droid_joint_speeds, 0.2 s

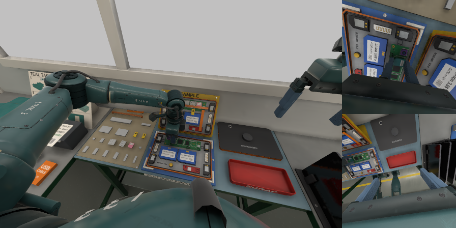R joints 119 59 -94 112 -68 103 -125, 386 -255 1058, 0 0 -100, 0 -100 0, 110. L joints 85 25 -103 95 -96 76 -19, 449 76 793, 0 0 -100, 100 0 0, 29. Torso joints 332. Base. Head 12 43. Camera 110 17 1265, 71 15 -69, 21 -98 0

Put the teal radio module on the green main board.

[0.00, 0.00, 0.00, 0.00, 0.00, 0.00, 0.00, 0.00, -0.04, -0.01, -0.02, -0.01, -0.04, -0.03, 0.01, 0.77, 0.000, 0.000, 0.000, 0.00, 0.00, 0.00]
